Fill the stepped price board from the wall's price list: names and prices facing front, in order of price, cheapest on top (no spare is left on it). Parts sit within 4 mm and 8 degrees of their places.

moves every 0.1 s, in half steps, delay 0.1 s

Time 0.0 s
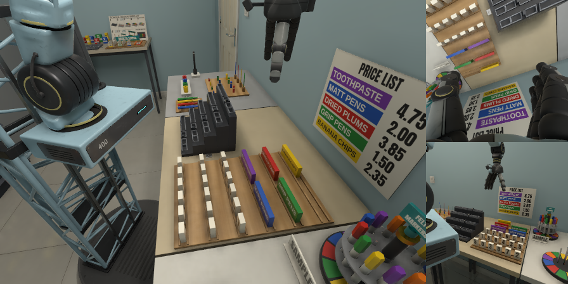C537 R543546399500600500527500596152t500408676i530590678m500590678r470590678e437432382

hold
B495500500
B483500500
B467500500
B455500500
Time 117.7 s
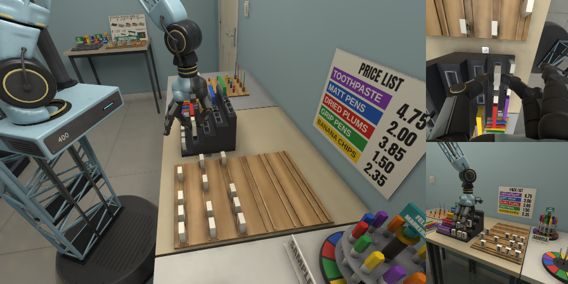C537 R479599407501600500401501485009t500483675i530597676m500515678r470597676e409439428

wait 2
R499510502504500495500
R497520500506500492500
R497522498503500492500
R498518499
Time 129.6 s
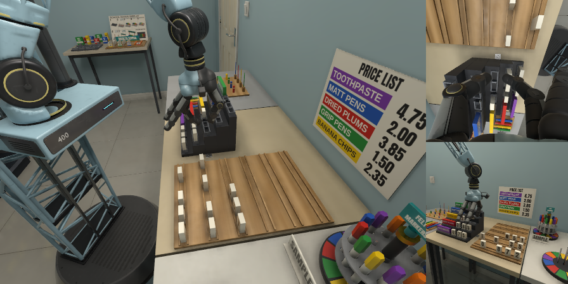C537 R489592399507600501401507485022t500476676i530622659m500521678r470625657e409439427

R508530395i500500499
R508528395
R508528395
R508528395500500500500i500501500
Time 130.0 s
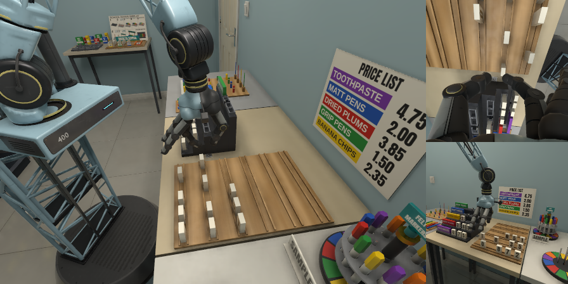C537 R490598376507600501401507485022t500476676i530624657m500521678r470625657e422443418

R508530395
R510528393499500502500
R507528397
R508526405
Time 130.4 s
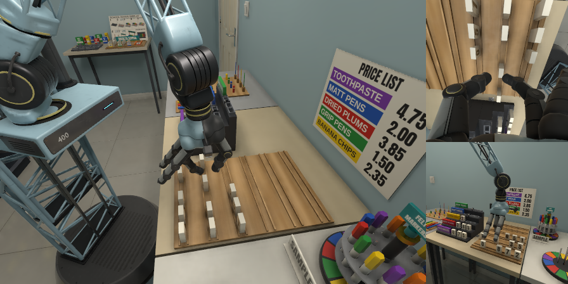C537 R492605353506600501401506484022t500476676i530625656m500521678r470625657e434449406

R507522417
R504514442
R501508466
R501502486
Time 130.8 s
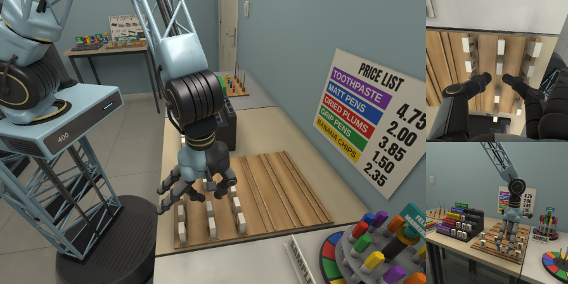C537 R493610335505600501401505484022t500476676i530625657m500521678r470625657e442454396

R499502494
hold
hold
hold
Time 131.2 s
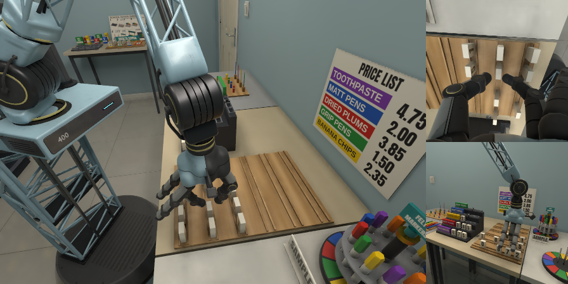C537 R494610333505600501401505484022t500476676i530625657m500521678r470625657e443455394

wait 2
R499510502500502500500
R499520502
R499528502502502501500
R499528502
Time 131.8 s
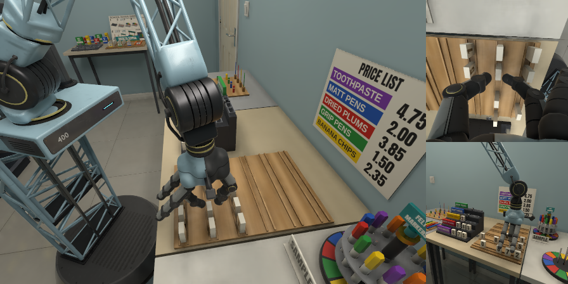C537 R493612333505600501401505485022t500476676i530625657m500521678r470625657e444456394

R500520503500500500500
R500510500
R500504500
hold
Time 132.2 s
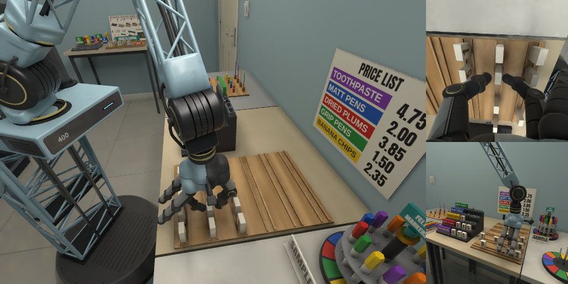C537 R493617334505600501401505486022t500476676i530625657m500521678r470625657e447458393

hold
hold
Rt500503500m500496500
Rt500505500m500495500
Rm500495500
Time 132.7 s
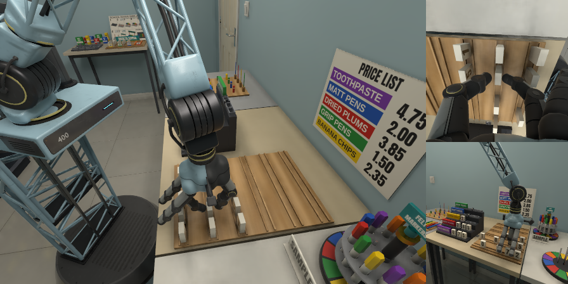C537 R493617334505600501401505486019t500477676i530625657m500520678r470625657e447458393

Rt500504500m500495500
Rt500505500m500495500
Rt500499500m500499500
Rt500503499i500499501m500494498r500499501
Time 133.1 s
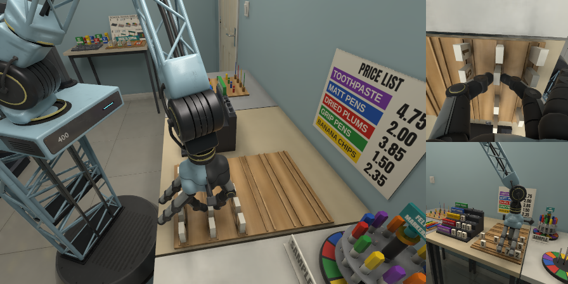C537 R493617334505600501401505486012t500481676i530625657m500516679r470625657e447458393

Rt500506497i500495504m500488494r500495504
Rt500509496i500491508m500485493r500491507
Rr500492507
R500494500t500509497i500492506m500486495r500492506
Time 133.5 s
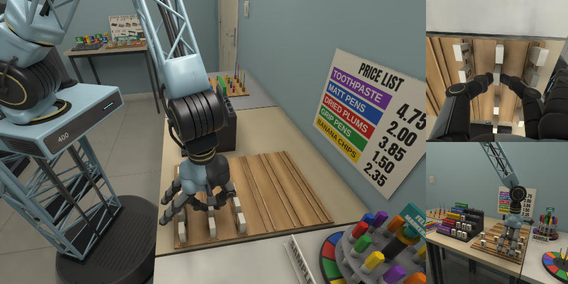C537 R493617334505600501401505486009t500482675i530619662m500514677r470618662e447458393

R500480500i500492506r500492506
R500462513i500492506r500492506
R499444534i500492505m500486494r500492505
R499438560499500502500i500495503
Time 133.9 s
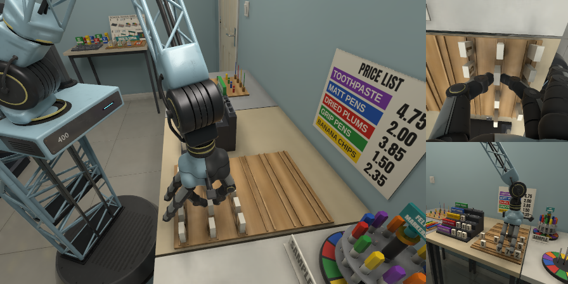C537 R493611335505600501401505486009t500483675i530610669m500515678r470610669e444456394

R499446583i500498501r500497501
R501460597500500503500i500496502r500496502
R500466601r500494503
R498470603500500503500
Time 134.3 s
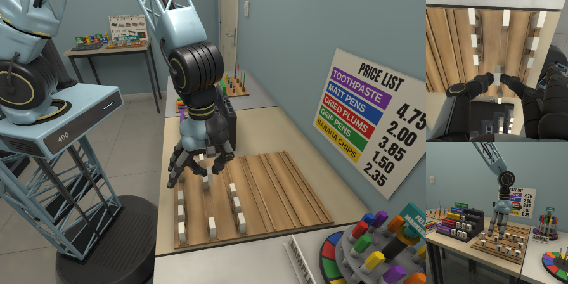C537 R494600354504600501401504486009t500483675i530604672m500515678r470604672e433448407

R500472604i500496502r500495503
R500474604500500503500i500496502r500496502e457488558
R497476604
R496476606500498503500i500497501
